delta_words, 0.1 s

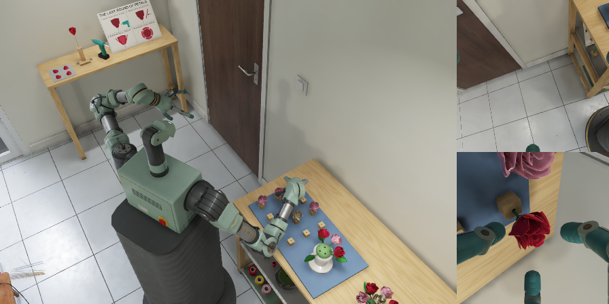R 283 1599 1215, 14 71 69, 14 -71 69, 60, tips 0 -38 147, 33 19 146, -33 19 146. L -261 1216 1379, 63 69 36, 60 -13 -79, 142, tips 0 82 147, 71 -41 147, -71 -41 147. Base. Camera 1708, -3 74 67, 100 4 0

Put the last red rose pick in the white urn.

R right 1 down 9 away 8 close 1t500501500i500500500m501500500 L tipaway 0 B500500500
